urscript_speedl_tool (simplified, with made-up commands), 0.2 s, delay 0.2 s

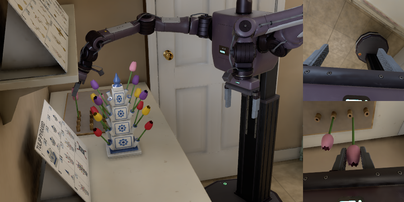R -408 656 1666, -43 90 -7, 14 -1 -99, 30. L 292 554 1179, 0 100 0, -60 0 80, 110. Base. Camera 852, -2 40 92, 100 5 0

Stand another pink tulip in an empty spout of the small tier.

right: speedl(in_tool([0.064, 0.131, -0.242, -0.08, 0.07, -0.89]), a=5)
right: rq_move(194)
left: speedl(in_tool([-0.002, 0.001, -0.001, 0.00, 0.00, 0.00]), a=5)
left: rq_move(0)
set_base([0.000, 0.000, 0.00])
